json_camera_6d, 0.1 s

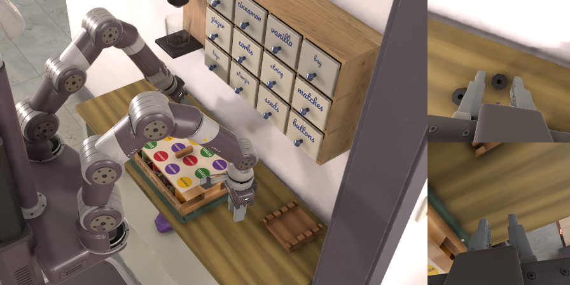R 61 188 1598, -4 71 70, 34 67 -66, 28. L -106 -140 2026, 34 36 87, 71 51 -49, 39. Base. Camera 1357, 4 -72 -70
{"right": {"position": [0.061, 0.188, 1.598], "rotation": [0.938, -0.214, 0.272, 0.344, 0.668, -0.660], "gripper": 0.028}, "left": {"position": [-0.106, -0.140, 2.026], "rotation": [0.622, -0.779, 0.083, 0.706, 0.512, -0.490], "gripper": 0.039}, "base": [0.000, 0.000, 0.000]}

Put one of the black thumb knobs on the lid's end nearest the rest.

{"right": {"position": [0.061, 0.188, 1.599], "rotation": [0.938, -0.214, 0.272, 0.344, 0.668, -0.660], "gripper": 0.028}, "left": {"position": [-0.104, -0.136, 2.029], "rotation": [0.624, -0.777, 0.082, 0.704, 0.513, -0.491], "gripper": 0.039}, "base": [0.000, 0.000, 0.000]}
